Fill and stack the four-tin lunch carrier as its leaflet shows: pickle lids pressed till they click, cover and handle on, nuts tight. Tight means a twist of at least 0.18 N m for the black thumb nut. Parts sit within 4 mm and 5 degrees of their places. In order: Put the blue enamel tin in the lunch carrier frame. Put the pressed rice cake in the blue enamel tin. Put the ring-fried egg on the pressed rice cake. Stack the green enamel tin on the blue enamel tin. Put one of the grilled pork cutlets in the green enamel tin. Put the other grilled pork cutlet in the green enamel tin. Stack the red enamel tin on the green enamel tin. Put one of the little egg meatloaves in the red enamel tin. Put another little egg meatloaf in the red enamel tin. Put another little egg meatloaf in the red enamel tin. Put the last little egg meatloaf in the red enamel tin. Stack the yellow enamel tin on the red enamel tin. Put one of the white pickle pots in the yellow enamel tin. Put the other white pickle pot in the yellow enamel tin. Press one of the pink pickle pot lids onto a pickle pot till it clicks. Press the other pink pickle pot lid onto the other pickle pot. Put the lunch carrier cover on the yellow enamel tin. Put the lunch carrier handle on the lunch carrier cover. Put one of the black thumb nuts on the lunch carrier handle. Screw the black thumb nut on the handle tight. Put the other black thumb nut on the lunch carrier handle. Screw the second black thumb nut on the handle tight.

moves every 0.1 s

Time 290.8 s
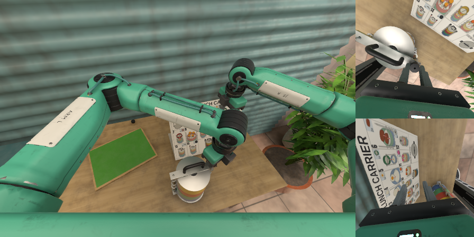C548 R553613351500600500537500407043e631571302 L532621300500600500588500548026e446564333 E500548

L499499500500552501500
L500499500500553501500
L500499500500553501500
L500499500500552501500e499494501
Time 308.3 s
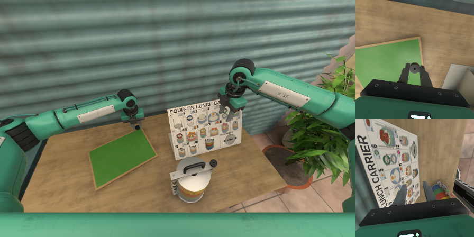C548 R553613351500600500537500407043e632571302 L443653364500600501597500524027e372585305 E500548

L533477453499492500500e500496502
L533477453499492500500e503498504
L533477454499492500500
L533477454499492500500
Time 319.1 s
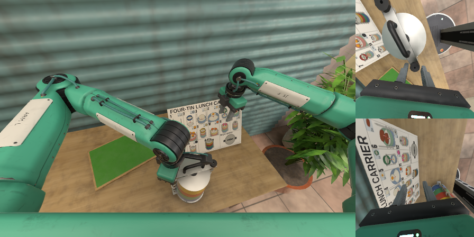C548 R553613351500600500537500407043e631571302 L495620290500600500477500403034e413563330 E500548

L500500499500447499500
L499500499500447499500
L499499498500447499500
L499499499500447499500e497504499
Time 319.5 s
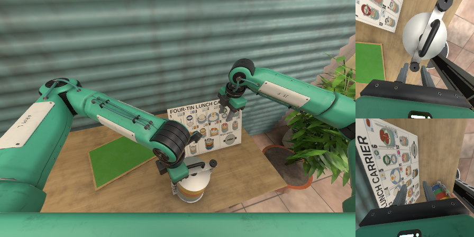C548 R553613351500600500537500407043e631571302 L495620290500600500555500416034e413566330 E500548

L499500499500446499500
L499500499500446500500
L500499499500446500500
L500499499500447499500
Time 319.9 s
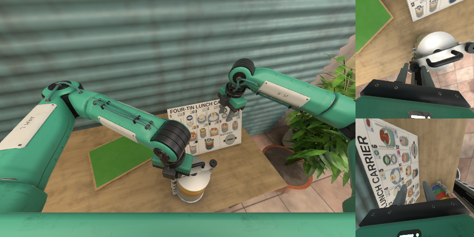C548 R553613351500600500537500407043e631571302 L495620290500600500599500484034e413569330 E500548

L499500498500446499500
L498500498500447499500e499505498
L499499499500450499500
L499502499500461499500
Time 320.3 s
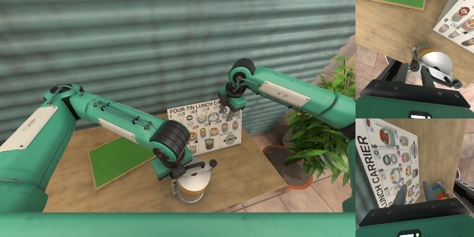C548 R553613351500600500537500407043e631571302 L495620290500600500582500557034e413571330 E500548

L499505499500475500500
L499503499500488500500
hold
hold
L500500499500500500480
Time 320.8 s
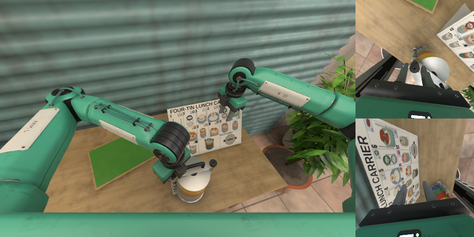C548 R553613351500600500537500407043e631571302 L495621290500600500572500570034e412573329 E500548

hold
hold
hold
hold
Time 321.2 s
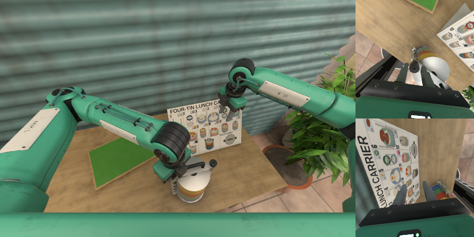C548 R553613351500600500537500407043e631571302 L495621290500600500571500570029e413574329 E500548

hold
hold
hold
L499499499500504500500
L499499499501523500500
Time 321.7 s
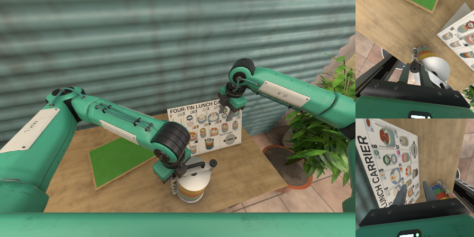C548 R553613351500600500537500407043e631571302 L495621290500600500573500568026e413573329 E500548

L499499499501543500500
L499499499500551500500
L499499499500552501500
L500499499500552501500
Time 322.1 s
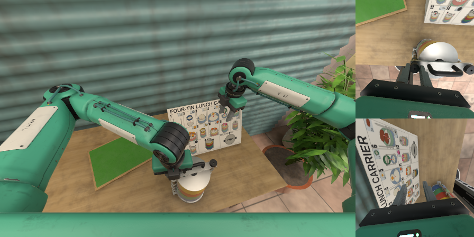C548 R553613351500600500537500407043e631571302 L495621290500600500600500503026e412571330 E500548

L500499499500553501500e498489502
L500499499500553501500
L500499499501552501500
L500499499501553501500
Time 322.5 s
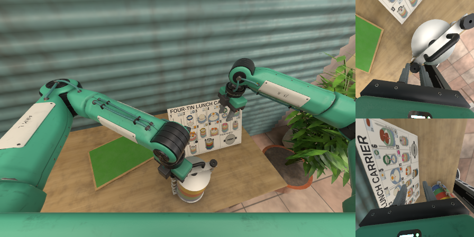C548 R553612351500600500537500407043e631571302 L495621290500600500571500430026e413567330 E500548

L500499499501553501500
L500499499501553500500
L500499499501553500500
L500499499501553501500
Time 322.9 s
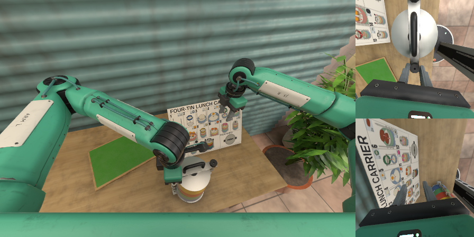C548 R553612351500600500537500407043e631571302 L495621290500600500497500400026e412564330 E500548

L500499499501552501500
L500499499500552500500
L500499499500553500500
L500499499500553500500e499490500
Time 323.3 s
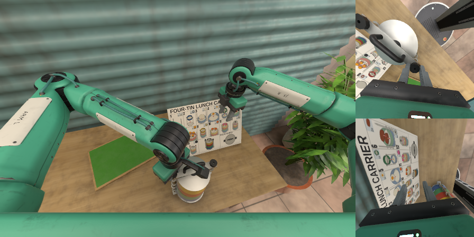C548 R553612351500600500537500407043e631571302 L495621290500600500426500432026e413561330 E500548

L500499498500553500500
L500499498500553501500
L500499498500553501500
L500499498500552500500
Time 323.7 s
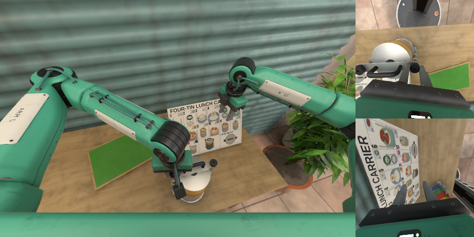C548 R553612351500600500537500407043e631571302 L495621290500600500400500507026e413557330 E500548

L499499498500553500500
L499499498501553501500
L499499498501553501500
L499499499500553501500e500492500
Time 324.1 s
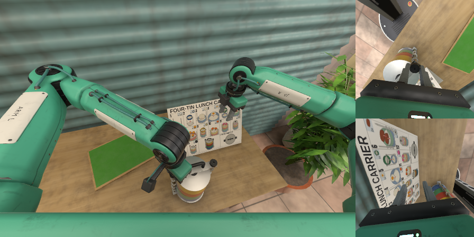C548 R553612351500600500537500407043e631571302 L495621290500600500436500577026e413556330 E500548

L499499499500553501500
L499499499500553500500
L499499499500548500500
L499499499501530500500
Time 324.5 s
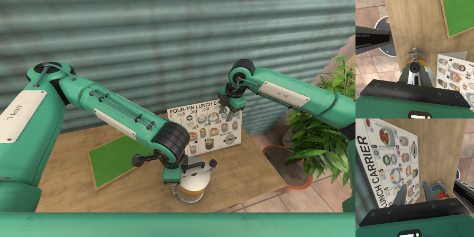C548 R553613351500600500537500407043e631571302 L495622290500600500510500600026e413554331 E500548

L499499499501511500500
hold
hold
L499497499500499500510
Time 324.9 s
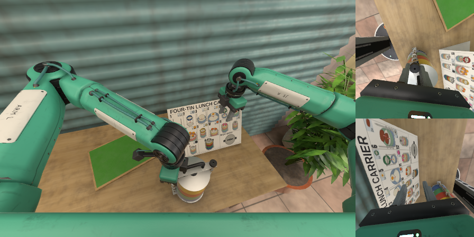C548 R553613351500600500537500407043e631571302 L495622290500600500519500598026e414554331 E500548

L499496499500498500508
L499495499501492500500
L499496499501482500500
L499497499500467500500
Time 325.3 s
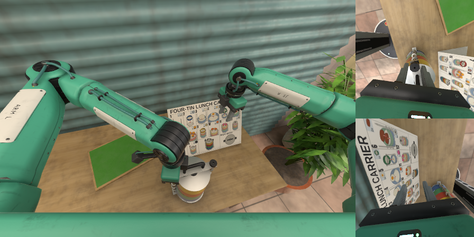C548 R553613351500600500537500407043e631571302 L495620290500600501505499600034e414553331 E500548

L499499499500454500500
L499500499500447499500
L499500498500447499500e499501499
L499499498500446500500
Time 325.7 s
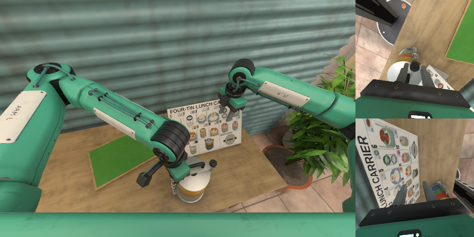C548 R553613351500600500537500407043e631571302 L495620290500600500435500576034e413555331 E500548

L499499499500446500500
L499500499500446499500
L499500499501446499500
L499499499501447500500
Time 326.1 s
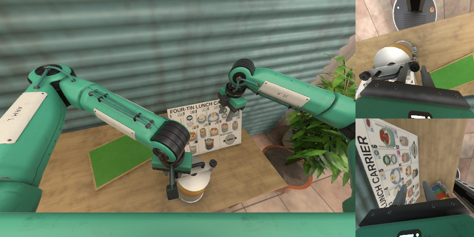C548 R553613351500600500537500407043e631571302 L495620290500600500400500503034e413556331 E500548

L500499499500447500500
L500499499500447499500
L499500499500446499500
L499500499500447499500e498504499
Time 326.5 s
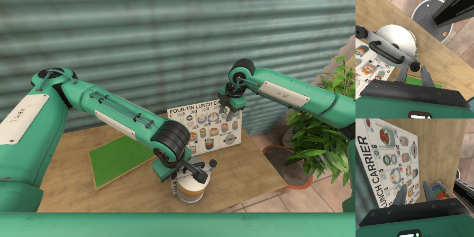C548 R553613351500600500537500407043e631571302 L495620290500600500430500429034e413559331 E500548

L499499499500447500500
L499499499500447500500
L499499499500446499500
L499499498500447499500
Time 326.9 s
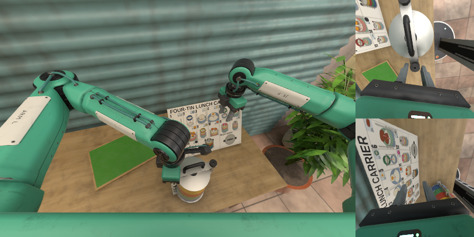C548 R553613351500600500537500407043e631571302 L495620290500600500504500400034e413561330 E500548

L499500498500446500500e500502500
L499500499500447500500
L499499499500446499500
L499499499500446499500
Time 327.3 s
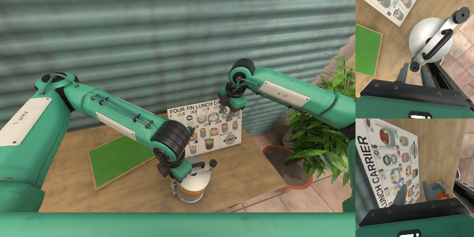C548 R553613351500600500537500407043e631571302 L495620290500600500576500435034e413562330 E500548

L499499499500446500500
L500500499500446499500
L500500498500446499500
L499499499500447500500
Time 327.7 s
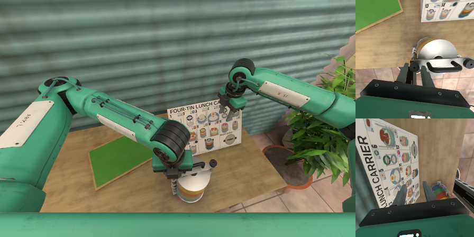C548 R553613351500600500537500407043e631571302 L495620290500600500599500513034e413566330 E500548

L499500499500449500500
L499503499501462499500
L499504499501476499500e497503499
L499503499500488500500
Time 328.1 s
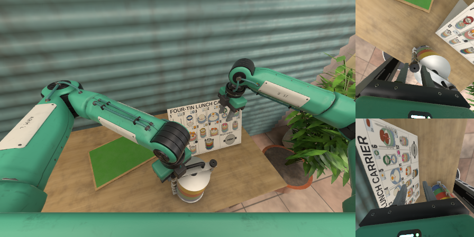C548 R553613351500600500537500407043e631571302 L495621290500600501575500566034e413568330 E500548

hold
hold
L499499498500500500480
hold
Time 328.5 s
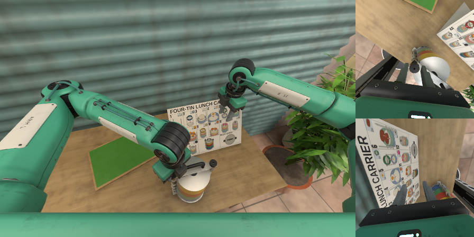C548 R553613351500600500537500407043e631571302 L495621290499600500573500569030e413568330 E500548

hold
hold
L499499499500504500500
L499499499500523500500
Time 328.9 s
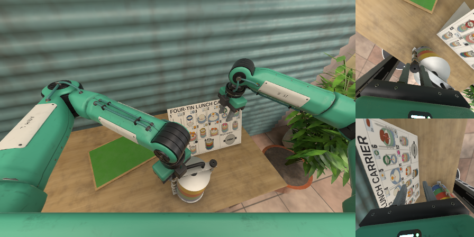C548 R553613351500600500537500407043e631571302 L495621290499600500574500567026e413568330 E500548

L499499499500543500500
L499499499500551500500
L499499499500552500500
L499499499500552501500
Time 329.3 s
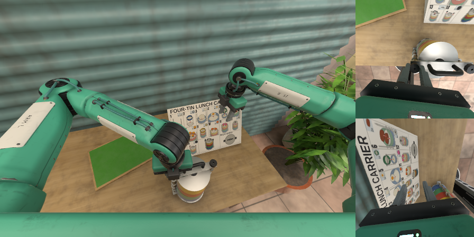C548 R553613351500600500537500407043e631571302 L495621290500600500600500501026e412566330 E500548

L499499499500552501500
L500499499500553501500e501490501
L500499499501552501500
L500499499501552500500
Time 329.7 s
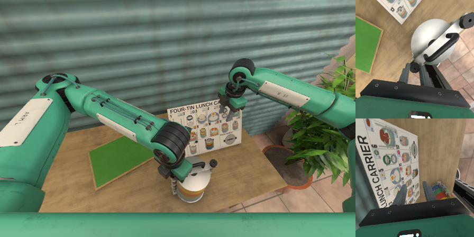C548 R553613351500600500537500407043e631571302 L495621290500600500570500429026e413562330 E500548

L500499499500552500500
L500499499500553501500
L500499499501553501500
L500499499501552500500
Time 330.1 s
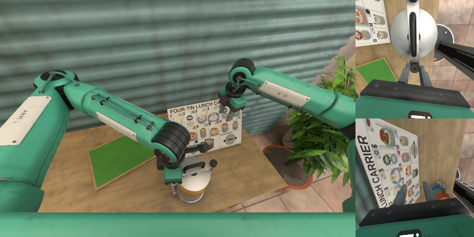C548 R553613351500600500537500407043e631571302 L495621290499600500496500400026e413560331 E500548

L500499499500552500500
L500499499500552500500e499492500
L500499499500553500500
L500499499500552501500
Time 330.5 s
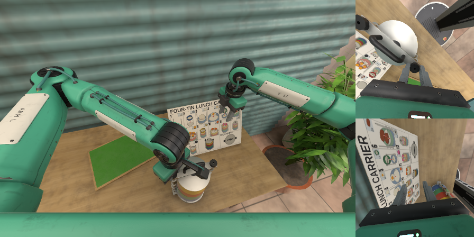C548 R553613351500600500537500407043e631571302 L495622290500600500426500433026e413557331 E500548

L500499499500553501500
L499499499500552501500
L499499499500552501500
L499499499500552501500
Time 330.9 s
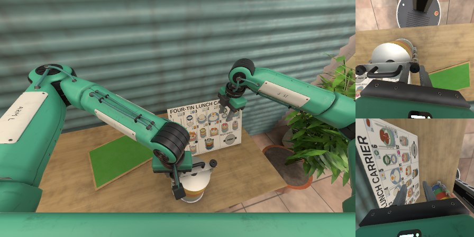C548 R553613351500600500537500407043e631571302 L495621290500600500400500508026e413556331 E500548

L499499499501553501500
L499499499501553501500
L499499499500552501500e500491500
L499499499500552501500
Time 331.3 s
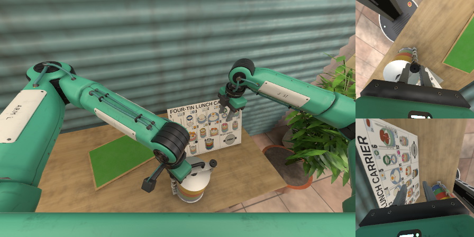C548 R553613351500600500537500407043e631571302 L495622290500600500437500577026e414553331 E500548

L499499499501553501500
L499499499501553500500
L499499499500548500500
L499499499500530500500
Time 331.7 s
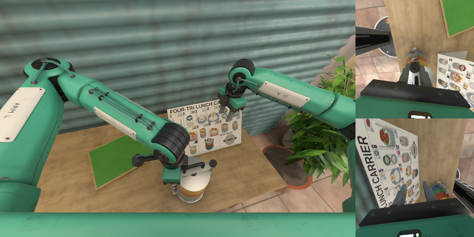C548 R553613351500600500537500407043e631571302 L495622290500600500510500599026e414552331 E500548

hold
hold
hold
L499498499500500500510
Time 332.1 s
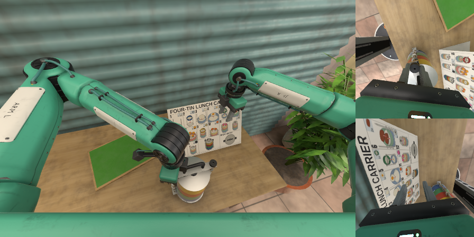C548 R553613351500600500537500407043e631571302 L495622290500600500519500598026e414552331 E500548

L499497499500499500509
L499496499500492500500
L499496498500482500500
L499497498500467500500
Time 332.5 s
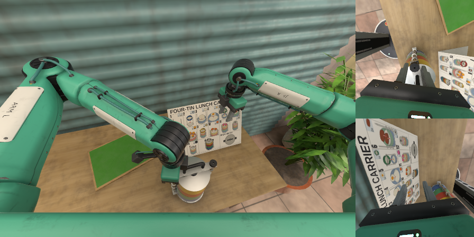C548 R553613351500600500537500407043e631571302 L495620290500600500505500600035e414551331 E500548

L499499499500453500500
L499500499500448500500
L499500499501447499500e500502499
L499499499501446499500
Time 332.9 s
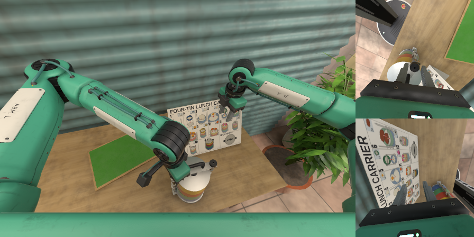C548 R553613351500600500537500407043e631571302 L495620290500600501435500576035e414552331 E500548

L500499499500447499500
L500499499500447500500
L499500498500446500500
L499500498500446499500
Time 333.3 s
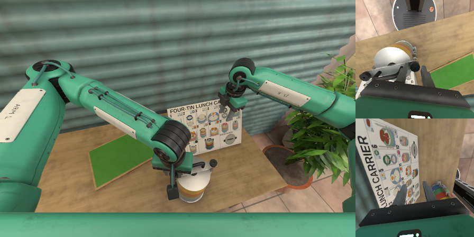C548 R553612351500600500537500407043e631571302 L495620290500600500400500504035e414554331 E500548

L499499499500446499500e498502499
L499499499500447500500
L499500499500447500500
L499500499500446499500
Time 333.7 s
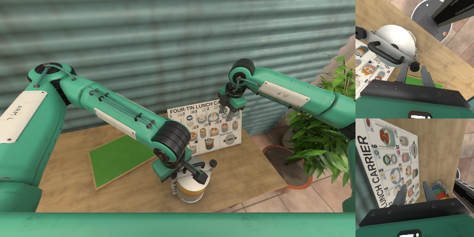C548 R553613351500600500537500407043e631571302 L495620290500600500429500429035e414555331 E500548

L499499499500446499500
L499499499500446500500
L499499499500446500500e498503500
L500499499501446499500
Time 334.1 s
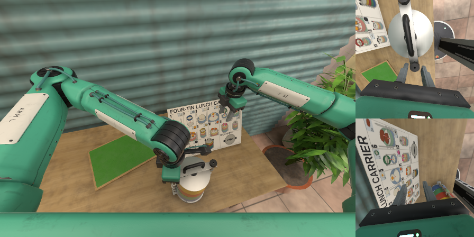C548 R553613351500600500537500407043e631571302 L495620290500600500504500400035e413558331 E500548

L499500499501447499500
L499500498500447499500e499505499
L499499499500446499500
L499499499500446499500
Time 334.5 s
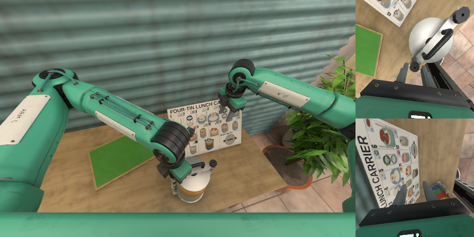C548 R553613351500600500537500407043e631571302 L495620290500600501576501435035e413560331 E500548

L499500499500446499500e498505499
L499500498500447499500
L499499498499446499500
L499499499500446499500
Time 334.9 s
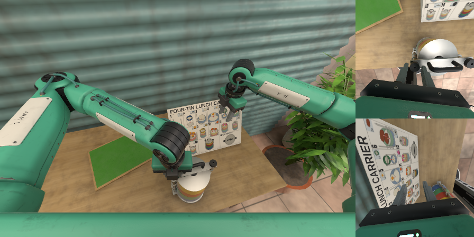C548 R553613351500600500537500407043e631571302 L495620290500600500599500513035e413562330 E500548

L499500500500450500500e500503499
L500502499500462500500
L500504499500475499500
L499504498500488499500
